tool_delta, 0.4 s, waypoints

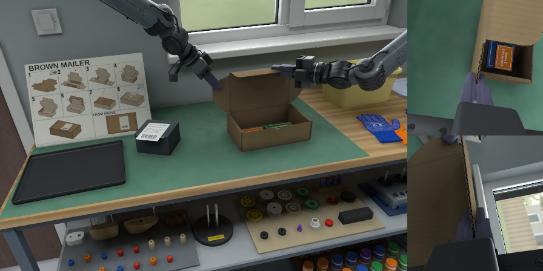R 223 352 1051, -85 4 52, -1 -100 6, 7. L 23 391 1036, 59 79 15, 24 1 -97, 2. Base. Camera 1376, -3 49 87, 100 6 0

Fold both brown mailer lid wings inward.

R500509500523500524523 L501501500500500500498 B500500500
